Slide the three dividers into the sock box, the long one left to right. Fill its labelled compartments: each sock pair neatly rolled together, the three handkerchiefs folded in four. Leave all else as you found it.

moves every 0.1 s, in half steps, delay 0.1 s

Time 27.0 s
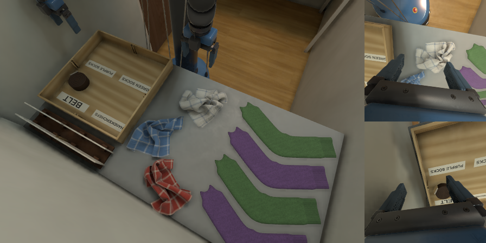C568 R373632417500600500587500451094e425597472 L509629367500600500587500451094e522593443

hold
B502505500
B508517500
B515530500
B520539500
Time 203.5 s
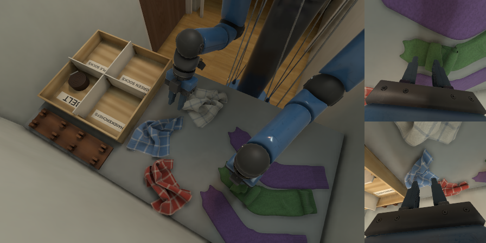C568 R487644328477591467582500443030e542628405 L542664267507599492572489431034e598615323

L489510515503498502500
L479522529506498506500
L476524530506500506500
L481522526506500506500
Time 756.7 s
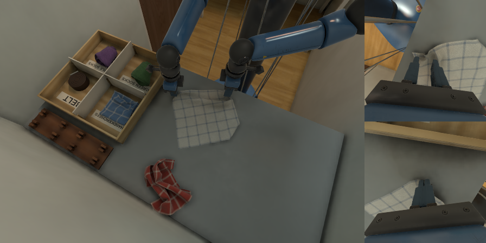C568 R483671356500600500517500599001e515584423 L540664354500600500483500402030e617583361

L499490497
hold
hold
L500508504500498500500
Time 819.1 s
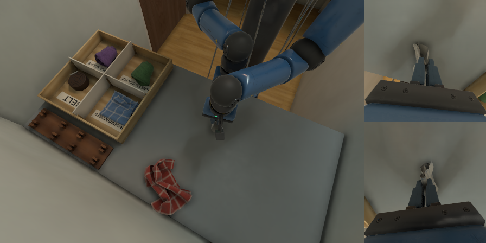C568 R532646338498600492596500472011e510607417 L524646314503600507404501528011e588605350

R500462500e500460500 L500464500e500460500
R500462500e500460500 L500464500e500460500
R499468502e499460502 L500468500e500460500
R500482500e499468502 L500480500e502470501
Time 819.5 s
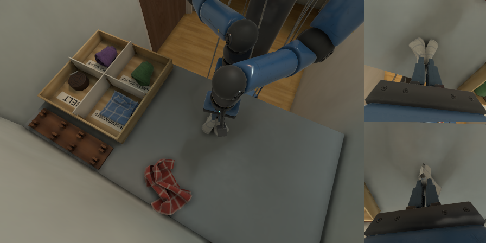C568 R532638338498600492596500472011e510598417 L523638314503600507404501528011e588596350

R500496500
hold
hold
hold
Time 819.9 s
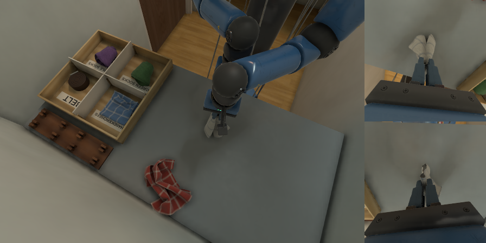C568 R531638338498600492596500472011e510596417 L523638314503600507404501528011e589595350

hold
R491496495500492500500 L498496492500490500500
R482492487500482500500 L496494484500480500500
R477492484501478498500 L493492480500478500500
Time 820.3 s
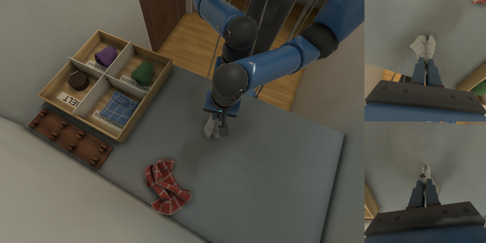C568 R530637337499600492598499478011e510596417 L523637312502600508402501521011e588594349

R475494483502478501500 L491490479500478500500
R473494480502478501500 L492492477500478500500
R473492480500478500500 L494492478500478500500
R473490480500478500500 L494490478500478500500
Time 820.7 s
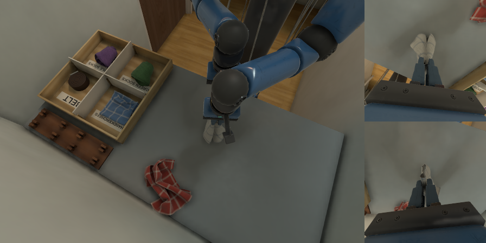C568 R524635333501600493600499496011e511597413 L521636307501600508400501504011e585593347

R473490480500478500500 L494490478500478500500
R470490476499476502500 L492490477500474500500
R468490475499472502500 L491490476500472500500
R465490473500470500500 L493490475500472500500
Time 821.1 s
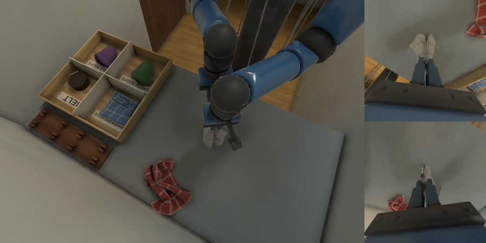C568 R517633328502600493599499515011e511596408 L520633302500600508401501485010e583592344

R464490470500470500500 L493490475500470500500
R467490469500472500500 L491490476500470500500
R467488469499472502500 L492490477500472500500
R465488468499470502500 L492488477498472499500
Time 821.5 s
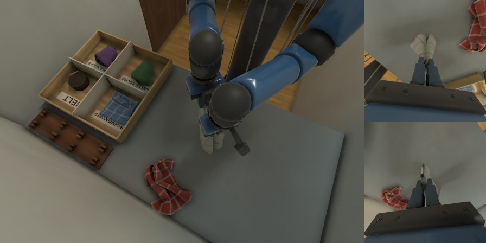C568 R509631321504600493593499537011e510596401 L518631297498600508407501463010e580591341

R466488467500470500500 L491486479498470499500
R464488466500472500500 L490488481500470500500
R466488467499472502500 L489488480500472500500
R469488466499470502500 L490488481500472500500
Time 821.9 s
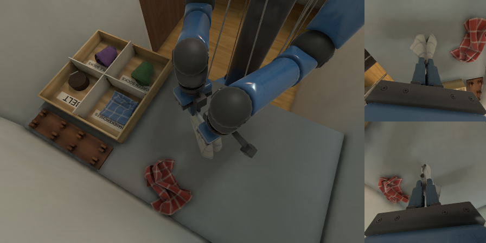C568 R502629313505600494582499557011e508594392 L516629292496600507418501443009e578589338

R471488467500472500500 L491488483500470500500
R472488468500474500500 L491488483500474500500
R474488469500476500500 L490488485500478500500
R475488472500478500500 L492490486500478500500
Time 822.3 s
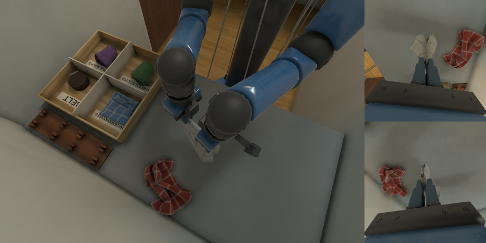C568 R495626306506600496569499572011e505591384 L514626288495600507431501428009e575588335

R477490473499480502500 L491490488499478502500
R477490473499478502500 L491490488499478502500
R478490474500478500500 L490490490500478500500
R481490473500478500500 L492490491500478500500
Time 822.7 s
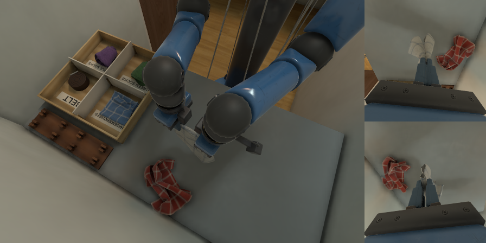C568 R490624300507600497556499583010e503588376 L512624286494600505444501417003e574587333

R484490477500480500495 L492490491500480500500
R489494487499488502495 L494494494500488500500
R496496495499496502495
hold
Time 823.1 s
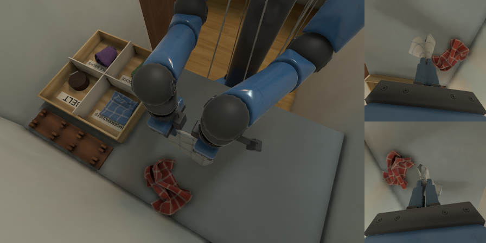C568 R488623296507600498547499588009e502586373 L510623284493600505453501412003e573586332

hold
R502500501
hold
hold
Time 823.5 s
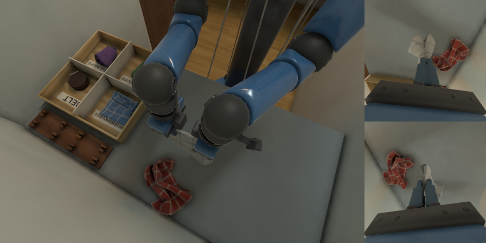C568 R488623296506600497547499588009e502586373 L510623284493600505453501412003e573586332

hold
hold
hold
hold
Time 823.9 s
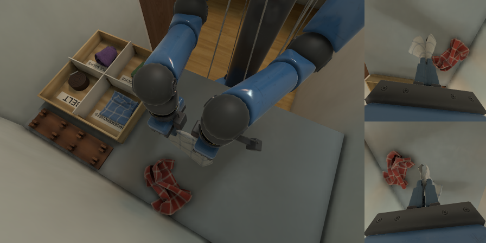C568 R488623296506600497547499588009e502586373 L510623284493600505453501412003e573586332

hold
hold
hold
hold
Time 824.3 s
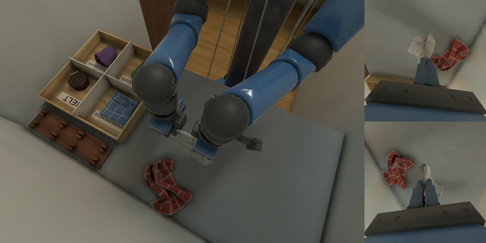C568 R488623296506600497547499588009e502586373 L510623284493600505453501412003e573586332

hold
hold
hold
R525500512497500501500 L524500514497498501500
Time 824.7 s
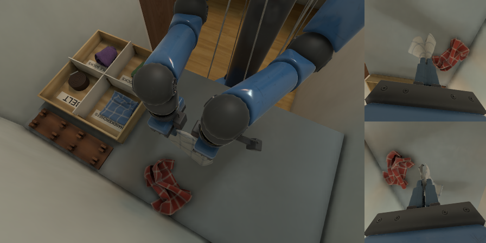C568 R488623296506600497547499588009e502586373 L510623284493600505453501412003e573586332

R548502525495500501500 L548500525495498501500
R556502530494500503500 L555502529494500503500
R555502529494500503500 L552502530494500503500
R552506526495500501500 L550506529494500503500
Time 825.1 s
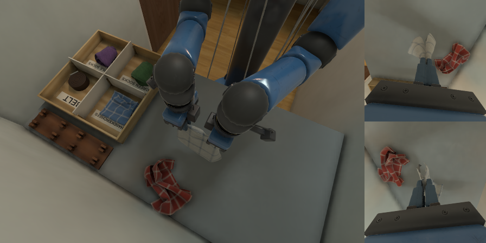C568 R499624302504600493547504588009e507590381 L521624290491600500453496412003e583592340

R549508524495500501500 L547508527495500501500
R546510524495500501500 L543510522495500501500
R543510525495500501500 L541510521494500503500
R541510521492500502500 L542508524
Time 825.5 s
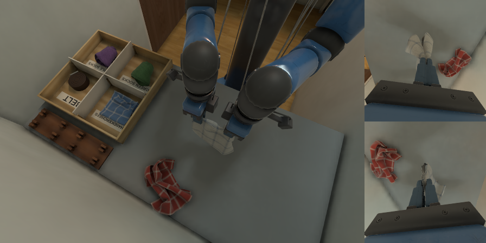C568 R509626307503599489547509588009e510593390 L531626296489599495453490412003e593595349

R541510521494500503500 L539508525496500502500
R540512523496500502500 L537512524496500502500
R540512523497500501500 L538514522497500501500
R540516523 L538516522497500501500
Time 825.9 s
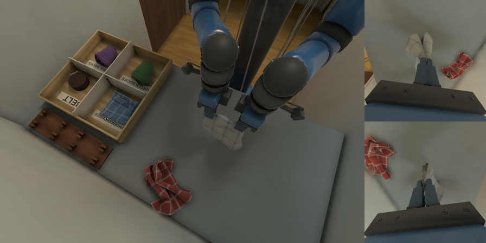C568 R518628312501599485547513587009e512595397 L540628301487599493454488412003e602596357

R538518522498500499500 L535518523497500501500
R535520520497500501500 L534520522
R531520518 L530520520497500501500
R523522516 L523522516
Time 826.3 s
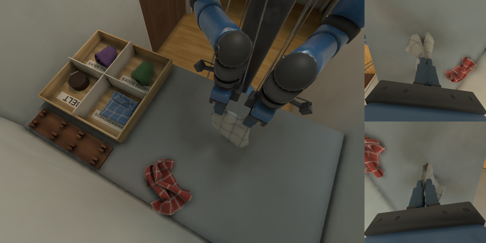C568 R526633317500599483547515587009e513596402 L547632306487599491454486413003e610596365

R515524511498500499500 L516524512
R507526508 L507526508
R500528507501500498500 L500528507
R498530508503500499500 L496530507503500499500
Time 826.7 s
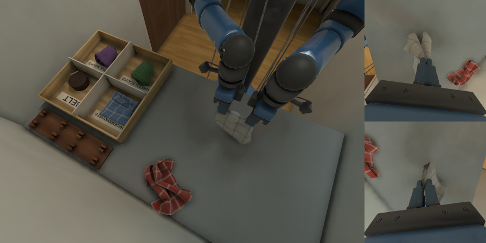C568 R528638319501599483547514587009e513596406 L549638308487599491454485413003e613596368

R496532507503500499500 L494532506503500499500
R494532506 L493532508503500499500
R492532507503500499500 L493532508503500499500
R487532502 L488530500503500499500
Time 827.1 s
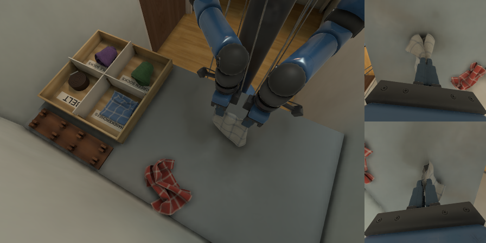C568 R527646320502599485547512587009e512596407 L548646309487599493454488412003e613596368

R482530494501500498500 L485530494
R480532486501500498500 L480532486501500498500
R477532480503500499500 L477534480503500499500
R477534473503500499500 L474534473503500499500
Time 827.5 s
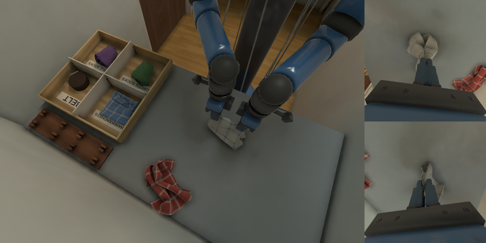C568 R523653318503599487547510587009e512596405 L544653306488599495453490412003e609596364

R475536467 L477536468
R474536464501500498500 L475536463501500498500
R474536462 L474536462
R473536459503500499500 L472536461503500499500
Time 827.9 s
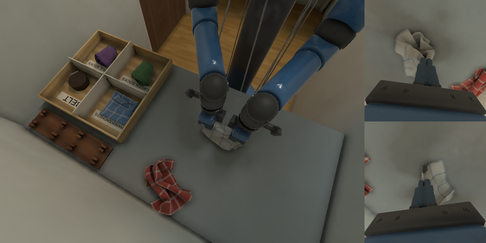C568 R517661310504599488547509588002e512595396 L538661299489599496453491412003e601596357

R474534462 L474536462
R474532462 L476532461
R477530464500500500500 L479530465501500498500
R480526467501500498500 L481526468
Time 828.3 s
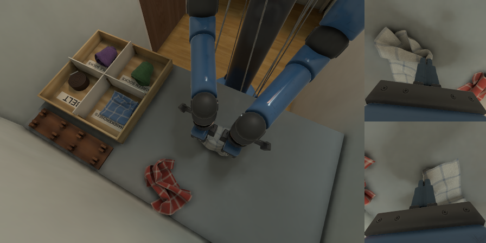C568 R511669301504599490547507588002e510592385 L532669290490600498453493412003e593595348

R484524472 L482524471
R485522475502500501500 L485522475503500499500
R487518479503500499500 L489518480
R494510487 L494508487
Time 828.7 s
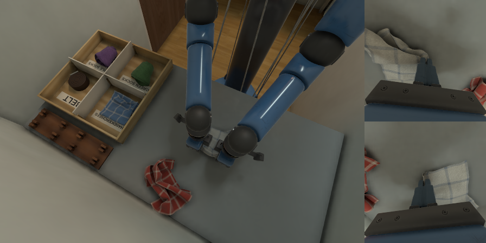C568 R508674296505600492547505588003e509588375 L529674284491600499453495412003e587593341

hold
L500500500
hold
hold
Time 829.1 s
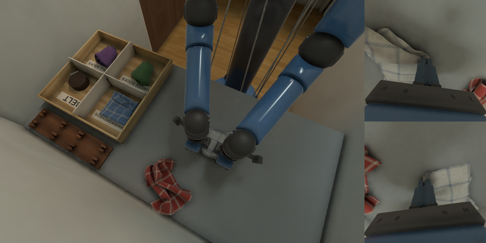C568 R508674295505600492547505588003e509588375 L529674284491600499453495412003e586592340

R498502496499500502510 L498500496500500500510
R495502493499500502523 L495502493500500500523
R495502493 L495502493
R497500494502500501500 L499500495
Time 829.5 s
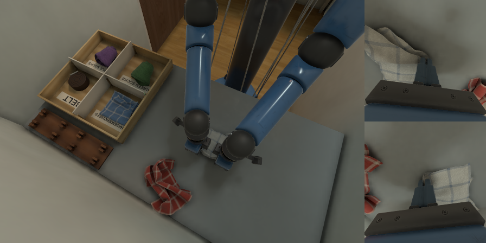C568 R507675294505600491547505588003e509587374 L528675283491600499453495412015e585592339

hold
R499498497500500500511 L498500499
R497498494 L495498493
R492496486 L492496486
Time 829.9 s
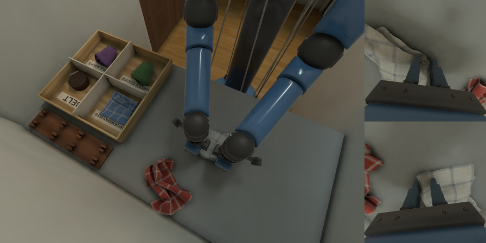C568 R507675293504600492547505588027e508586372 L527674282491600499453495412026e584592338

R488496481 L489496482
R487492479 L489492480500500500503
R490478485500500500503 L492478486
R494462494 L492460493500500500504
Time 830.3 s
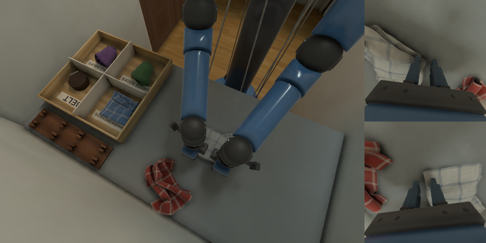C568 R504672289504600492547505588030e507584368 L525672278491600499453495412028e582590335

R493452500 L494452499
R493450505 L495452501500502500500
R492462509499500495500 L495466504500512500500
R490472510496500491504 L495480504501524498500
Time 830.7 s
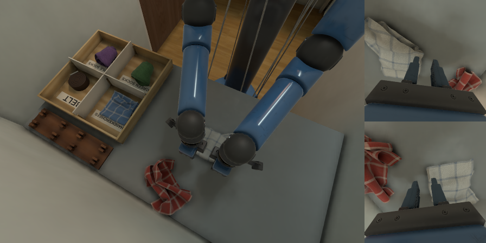C568 R503662290506599491547505588030e507587373 L524662278491600499450495414030e583591336

R486478520495498488500 L493488505501528498500
R483480529496498486500 L492488507501528498500
R478482538496500486500 L491490508499528497500
R476482542495500488503 L490490510500528496500
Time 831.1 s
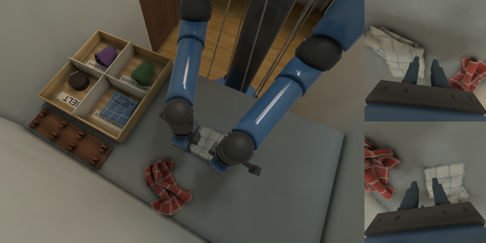C568 R499658296515598488547503588034e505590381 L522660279493600502432496426030e581590336

R476484546495500488500 L490490513502526497500
R475486548496500486500 L490492513501526498500
R476486546496500486500 L489496512501528498500
R476486546496500486503 L489496512501528498500
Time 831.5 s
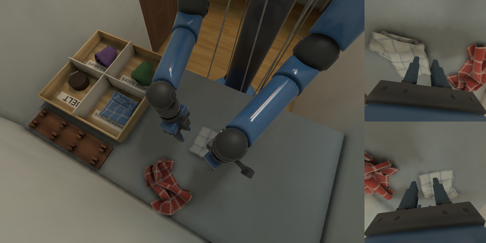C568 R493654306525596484548502588037e503593391 L520659282495600504418498442030e579589335

R477488544496500486500 L489496512501528498500
R479490541495498488503 L490498510499528497500
R481488537495498488500 L490500510499528497500
R481488533495500488503 L489500512498530499500
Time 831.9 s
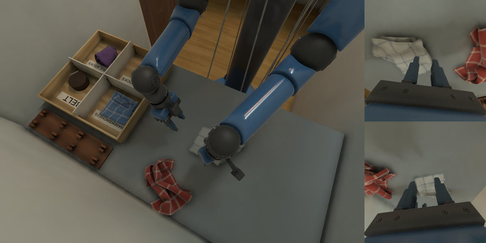C568 R488651315534592481547501588043e503595398 L518658284498600504408500461030e577589335

R484488532494500490500 L489502512497530501500
R484488532494500490503 L489504512498530499500
R484490532495500488500 L489506515500530500500
R484490532495500488503 L488506514499530502500
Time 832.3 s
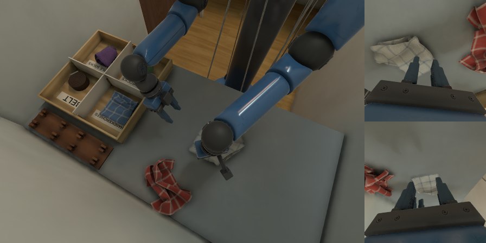C568 R484649322542588477547500588048e504595402 L515659287499600503401500484030e576588336

R484490532494500490500 L488508514497530501500
R484490532494500490503 L488508514497530501500
R486490531494500487500 L487510515498530499500
R486490531494500487500 L487512515498530499500
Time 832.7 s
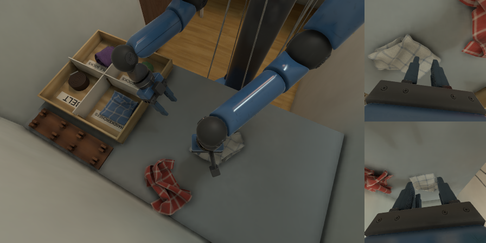C568 R481647329550582473547500588054e504596406 L512661290500600502400500507030e575588337

R485492530494500490500 L487512515497530501500
R486492529494500490505 L485512514497530501500
R488492528495500488500 L487516515498530499500
R488494528495500488500 L487516515499528502500
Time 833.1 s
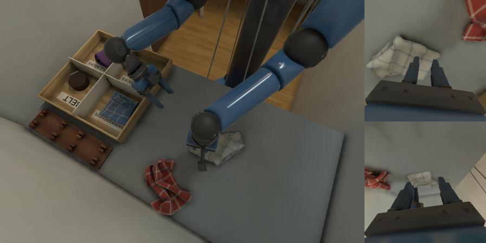C568 R478645336557577469547500588059e504596407 L509664294500600500405500530030e573588338

R493496517 L491508511499518502500
L498502503
R500500500
hold
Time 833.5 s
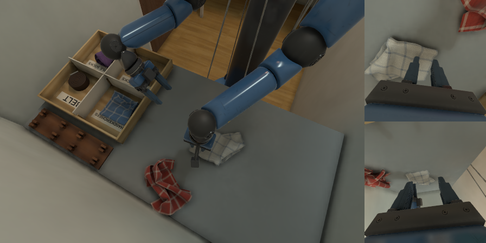C568 R477644338559575468547500588059e504596408 L508666295500600500407500538030e572588338

L498502499
L491514492500506500500
L486526485500512500500
L487528486501514498500
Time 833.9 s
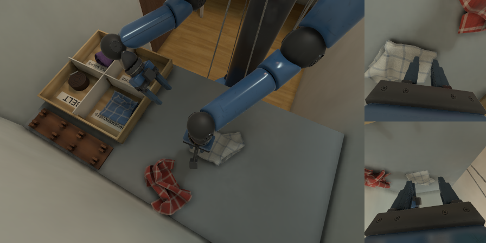C568 R477644338559575468547500588059e504596408 L506669293500600500409500542030e569586336

L490526490500514500500
L495522493500510500500
L499520497
L502516501
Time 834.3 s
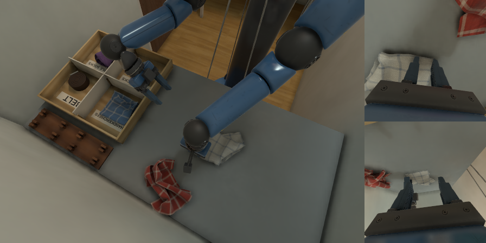C568 R477645338559575469547500588059e504596408 L505674291501600501412500548030e564582332

L502512501
L500508500
hold
hold
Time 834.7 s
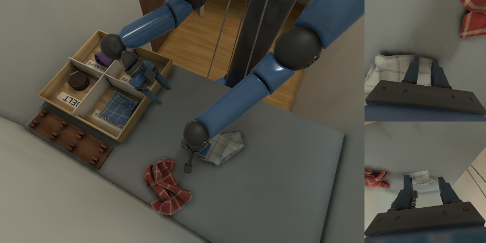C568 R477645338559575469547500588059e504596408 L505676292500600500412500548030e563582332

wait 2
L500504500
L500506500
L500504500
L500504500
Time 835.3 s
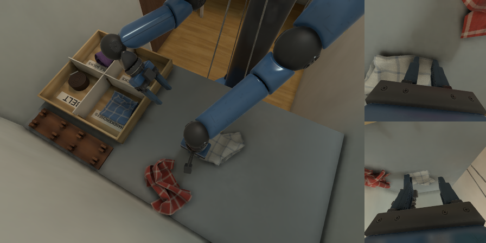C568 R477645338559575469547500588059e504596408 L505677292500600500412500548030e563581331

L500506500
L500508500
hold
L502506501500500500494
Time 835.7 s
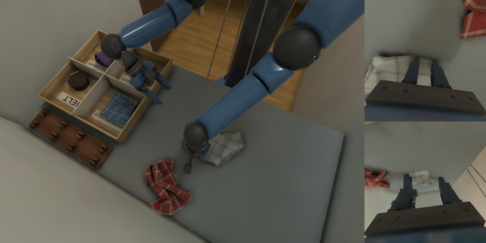C568 R477644338559575468547500588059e504596407 L505677291500600500412500548030e562580331

L504506500
L508506498498500499490
L508506498
L510506499500500500494
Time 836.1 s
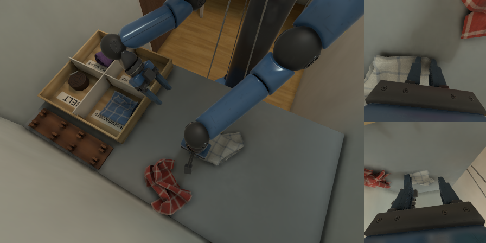C568 R477645338559575468547500588059e504596408 L505677291500600500412500548020e563581331

L510506499
L511506497501500498493
L512506495499500497493
L511508497
